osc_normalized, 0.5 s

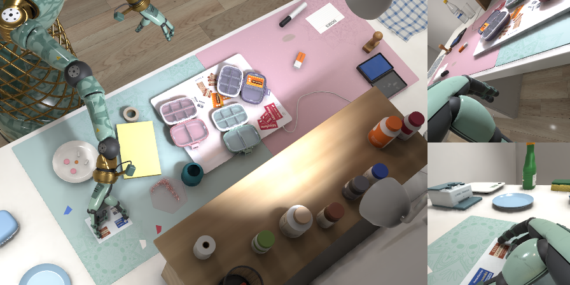R 443 -631 9, 58 -50 -64, -64 -77 1, 48, tips 17 -1 104, 15 81 105, 5 37 62. L 427 -18 23, 0 0 -100, -100 0 0, 81, tips 13 10 103, 18 -89 104, 3 -89 105. Camera 534 -1010 1363, 9 44 -89, 97 15 17

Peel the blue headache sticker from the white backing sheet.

[0.001, 0.007, -0.006, -0.005, 0.001, 0.002, 0.33, 0.002, 0.035, 0.000, 0.003, -0.037, 0.002, 0.000, 0.000, -0.033, -0.001, 0.005, 0.000, -0.004, -0.001, 0.000, -1.00, 0.000, 0.000, 0.000, 0.000, 0.000, 0.000, 0.000, 0.000, 0.000]
